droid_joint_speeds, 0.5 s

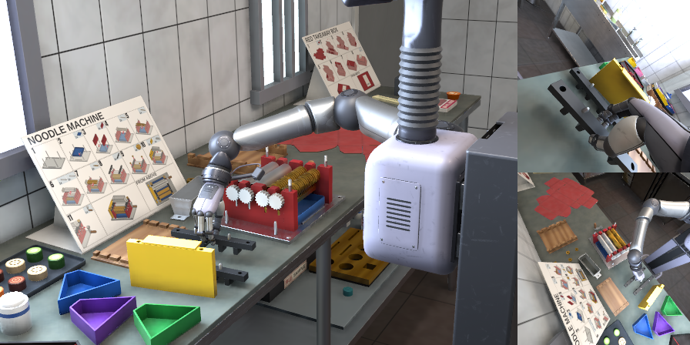R joints 95 37 73 83 -49 -57 -67, 511 -35 55, 0 0 -100, -12 99 0, 14, tips 13 26 104, 20 52 105, 6 53 105, -8 35 48. Torso joints 771. Base. Camera -327 1066 714, 51 -79 -35, -85 -53 -3

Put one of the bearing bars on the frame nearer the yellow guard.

[0.33, 0.14, 0.14, 0.00, 0.11, -0.37, 0.18, 1.00, 0.000, 0.000, 0.000, 0.000, 0.000, 0.000, 0.000, 0.000, 0.000, 0.000, 0.000, 0.000, 0.002, 0.000, 0.000, 0.000]
